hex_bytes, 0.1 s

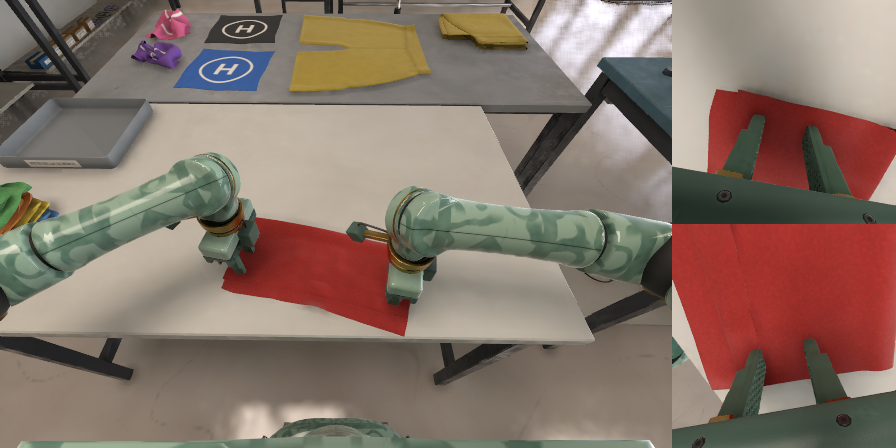R 108 501 219, 0 100 1, 20 0 98, 37. L -181 501 281, 0 100 0, 19 0 98, 37. Base. Head 0 54. Camera 516, 0 81 59, 100 0 0

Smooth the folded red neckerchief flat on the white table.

8027EA8008008008009EC8027EA7FF8008008009F3800800800800800
